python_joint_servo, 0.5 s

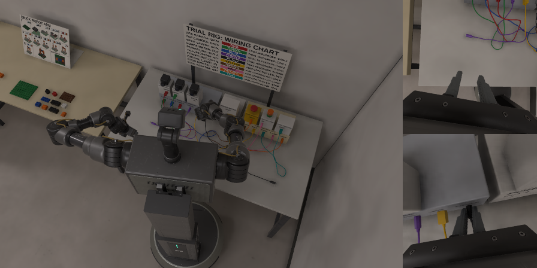R joints 56 2 -86 50 -42 -49 129, 649 -71 72, 49 -12 -87, -24 -97 0, 12. L joints 44 69 -68 131 -61 -36 111, 393 341 211, 34 -16 -93, -42 -91 0, 36. Torso joints 929. Base. Camera -463 -198 1874, 47 7 -88, 13 -99 -1
right.servo_j([0.982, 0.036, -1.499, 0.866, -0.738, -0.854, 2.246])
right.gripper.move(0.012)
left.servo_j([0.774, 1.197, -1.186, 2.287, -1.063, -0.624, 1.938])
left.gripper.move(0.036)
torso.move(0.929)
base.move(0.000, 0.000, 0.000)

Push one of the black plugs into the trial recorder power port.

right.servo_j([0.981, 0.038, -1.496, 0.877, -0.744, -0.861, 2.252])
right.gripper.move(0.028)
left.servo_j([0.774, 1.193, -1.187, 2.283, -1.063, -0.625, 1.937])
